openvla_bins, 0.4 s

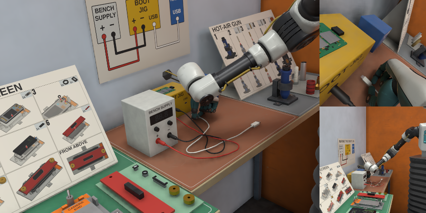R 138 40 1179, -3 87 48, 59 -37 71, 1, tips 18 34 107, 19 55 109, 7 44 63, -10 41 57, -22 41 52. Base. Camera 514, -9 -91 -40

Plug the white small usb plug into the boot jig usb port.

127 114 122 128 128 128 0 127 122 132 126 133 132 128 128 127 127 129 128 128 129 127 128 128 128
